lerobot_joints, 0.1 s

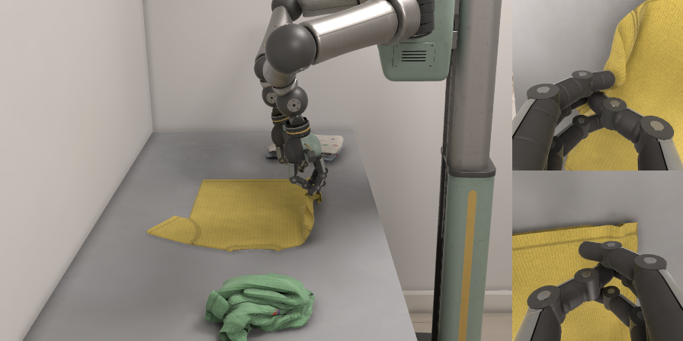R joints 84 26 -120 108 -63 -1 -15, 354 -131 53, -25 -2 -97, -96 -7 25, 0, tips 0 6 139, 23 -7 140, 0 13 148, -23 -8 140. L joints 85 50 -114 132 -68 -10 3, 294 196 116, -18 -8 -98, 95 26 -20, 0, tips 0 0 140, 23 6 140, 0 -15 148, -23 5 141. Torso joints 836. Base. Camera 200 1886 763, 13 -93 -33, -99 -13 -3
{"right_j1.pos": 83.7, "right_j2.pos": 26.2, "right_j3.pos": -120.3, "right_j4.pos": 107.6, "right_j5.pos": -63.5, "right_j6.pos": -1.1, "right_j7.pos": -14.9, "right_grip.pos": 0, "right_thumb_x.pos": 0.0, "right_thumb_y.pos": 5.6, "right_thumb_z.pos": 138.5, "right_index_x.pos": 23.0, "right_index_y.pos": -6.6, "right_index_z.pos": 140.4, "right_middle_x.pos": 0.0, "right_middle_y.pos": 13.3, "right_middle_z.pos": 148.2, "right_ring_x.pos": -23.0, "right_ring_y.pos": -8.0, "right_ring_z.pos": 140.2, "left_j1.pos": 84.8, "left_j2.pos": 50.2, "left_j3.pos": -114.0, "left_j4.pos": 131.9, "left_j5.pos": -67.9, "left_j6.pos": -9.7, "left_j7.pos": 3.4, "left_grip.pos": 0, "left_thumb_x.pos": 0.0, "left_thumb_y.pos": 0.3, "left_thumb_z.pos": 140.4, "left_index_x.pos": 23.0, "left_index_y.pos": 5.5, "left_index_z.pos": 140.5, "left_middle_x.pos": 0.0, "left_middle_y.pos": -14.8, "left_middle_z.pos": 147.8, "left_ring_x.pos": -23.0, "left_ring_y.pos": 5.2, "left_ring_z.pos": 140.9, "t1.pos": 836.0, "forward.pos": 0.0, "left.pos": 0.0, "turn_left.pos": 0.0}

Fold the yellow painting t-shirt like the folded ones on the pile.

{"right_j1.pos": 83.9, "right_j2.pos": 25.8, "right_j3.pos": -120.0, "right_j4.pos": 106.0, "right_j5.pos": -64.0, "right_j6.pos": 1.2, "right_j7.pos": -16.0, "right_grip.pos": 0, "right_thumb_x.pos": 0.0, "right_thumb_y.pos": 16.9, "right_thumb_z.pos": 130.9, "right_index_x.pos": 23.0, "right_index_y.pos": -7.1, "right_index_z.pos": 140.0, "right_middle_x.pos": 0.0, "right_middle_y.pos": -7.4, "right_middle_z.pos": 139.4, "right_ring_x.pos": -23.0, "right_ring_y.pos": -8.2, "right_ring_z.pos": 140.0, "left_j1.pos": 85.9, "left_j2.pos": 49.8, "left_j3.pos": -113.0, "left_j4.pos": 129.6, "left_j5.pos": -68.8, "left_j6.pos": -6.6, "left_j7.pos": 0.2, "left_grip.pos": 0, "left_thumb_x.pos": 0.0, "left_thumb_y.pos": -14.0, "left_thumb_z.pos": 131.0, "left_index_x.pos": 23.0, "left_index_y.pos": 5.0, "left_index_z.pos": 140.1, "left_middle_x.pos": 0.0, "left_middle_y.pos": 5.8, "left_middle_z.pos": 139.3, "left_ring_x.pos": -23.0, "left_ring_y.pos": 5.3, "left_ring_z.pos": 140.5, "t1.pos": 836.0, "forward.pos": 0.2, "left.pos": 0.0, "turn_left.pos": 0.0}
